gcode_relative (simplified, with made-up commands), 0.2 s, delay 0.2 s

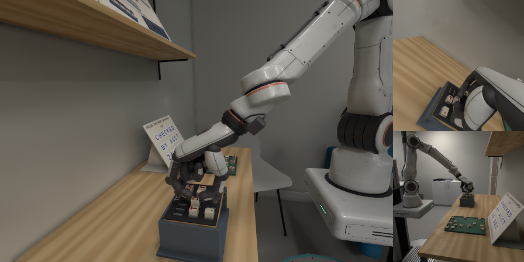R 526 284 113, 4 4 -100, 100 -1 4, 4, tips 24 48 155, 25 84 157, 9 64 89, -14 61 79, -31 59 72. Base. Camera 418 679 379, 24 -94 -24, -97 -24 -3

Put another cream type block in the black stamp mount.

G91 G1 X-0.1 Y0.5 Z-1.6 A0.0 B0.0 C0.0 S0.0
